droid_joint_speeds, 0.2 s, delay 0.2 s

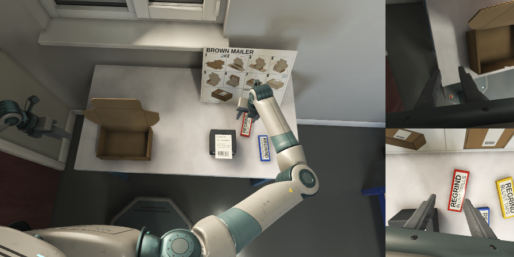R joints 51 58 -58 82 71 -83 30, 617 -501 899, 4 1 -100, -18 -98 -2, 63. L joints 46 64 -56 122 79 -82 52, 471 304 962, 0 -24 -97, 0 -97 24, 40. Torso joints 828. Base. Camera 177 -262 1969, 33 1 -94, 4 -100 0

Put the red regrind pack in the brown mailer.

[-0.01, -0.06, 0.00, -0.12, -0.02, 0.02, -0.05, 0.51, 0.00, 0.00, 0.00, 0.00, 0.00, 0.00, 0.00, 0.69, 0.000, 0.000, 0.000, 0.00]
